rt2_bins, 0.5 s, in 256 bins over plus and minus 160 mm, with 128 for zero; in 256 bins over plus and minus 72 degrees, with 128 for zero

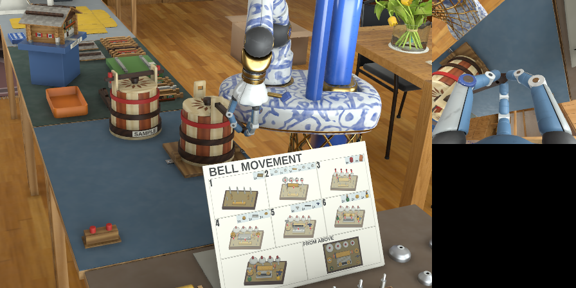R 180 457 217, 6 -13 -99, 65 76 -6, 13, tips 0 -16 146, 11 6 146, -13 8 146. Base. Camera 341 1925 899, -5 -89 -44, -100 4 4

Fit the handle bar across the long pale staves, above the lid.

0 142 90 127 127 128 127 254 128 128 128 128 128 128 128 128 128 128 128 128
